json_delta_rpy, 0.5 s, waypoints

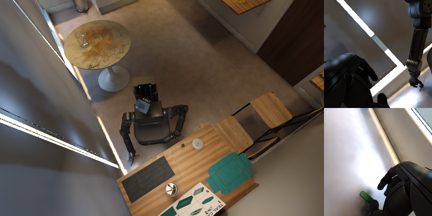R 406 -298 11, 0 0 -100, 90 -44 0, 12, tips 14 22 91, 15 56 91, 5 37 62, -8 34 55, -18 33 50. L 272 104 344, 20 -53 -82, -30 76 -57, 15, tips 14 -20 91, 14 -59 91, 5 -37 62, -9 -34 56, -18 -32 50. Base. Camera 714 48 2205, -42 5 -91, 13 99 0

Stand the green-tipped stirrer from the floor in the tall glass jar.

{"right": {"position": {"x": -2.8, "y": 1.9, "z": -5.5}, "grip": 0.15, "thumb": {"thumb_x": 0.0, "thumb_y": -0.3, "thumb_z": 0.2}, "index": {"index_x": 0.0, "index_y": 0.4, "index_z": 0.1}, "middle": {"middle_x": -0.2, "middle_y": 0.0, "middle_z": 0.1}, "ring": {"ring_x": -0.5, "ring_y": 0.0, "ring_z": 0.0}, "little": {"little_x": 0.0, "little_y": -0.9, "little_z": 0.0}}, "left": {"position": {"x": -0.3, "y": 0.0, "z": 0.2}, "rotation": {"roll": 0.0, "pitch": -0.1, "yaw": 0.0}, "thumb": {"thumb_x": 0.0, "thumb_y": 0.1, "thumb_z": 0.0}, "middle": {"middle_x": 0.0, "middle_y": -0.1, "middle_z": -0.8}, "ring": {"ring_x": -0.1, "ring_y": 0.3, "ring_z": -0.7}, "little": {"little_x": 0.2, "little_y": 0.0, "little_z": 0.0}}, "base": {"forward": 0.0, "left": -0.1, "turn_left": 0.0}}
